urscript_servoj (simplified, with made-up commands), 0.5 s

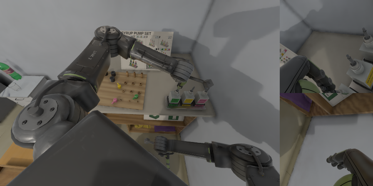R joints 57 2 -125 93 -135 95 -82, 241 -76 686, -36 -56 -75, 91 -4 -40, 96, tips 15 -12 123, 21 106 124, 4 106 125, -13 107 122, -28 104 102. L joints 92 33 -101 111 47 -78 91, 513 96 978, 5 1 -100, -99 -10 -5, 0, tips 15 -38 125, 24 -51 126, 6 -55 126, -10 -40 62, -21 -39 56. Torso joints 458. Base. Head 37 53. Camera 82 46 1419, 47 36 -80, 61 -79 0
right: servoj([0.9889, 0.0385, -2.1899, 1.6295, -2.3500, 1.6505, -1.4367])
right: rq_move(0)
right: set_thumb([0.015, -0.012, 0.123])
right: set_index([0.021, 0.106, 0.124])
right: set_middle([0.004, 0.106, 0.125])
right: set_ring([-0.013, 0.107, 0.122])
right: set_little([-0.028, 0.104, 0.102])
left: servoj([1.6043, 0.5763, -1.7687, 1.9367, 0.8246, -1.3669, 1.5958])
left: rq_move(255)
left: set_thumb([0.015, -0.038, 0.125])
left: set_index([0.024, -0.051, 0.126])
left: set_middle([0.006, -0.055, 0.126])
left: set_ring([-0.010, -0.040, 0.062])
left: set_little([-0.021, -0.039, 0.056])
set_torso([0.458])
set_base([0.000, 0.000, 0.0000])
set_head([0.6527, 0.9287])

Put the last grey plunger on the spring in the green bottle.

left: servoj([1.5858, 0.5756, -1.7762, 1.9302, 0.8038, -1.3570, 1.6020])
left: set_thumb([0.015, -0.043, 0.123])
left: set_index([0.023, -0.049, 0.125])
left: set_middle([0.006, -0.052, 0.124])
left: set_ring([-0.010, -0.041, 0.063])
set_base([0.000, 0.000, 0.0002])
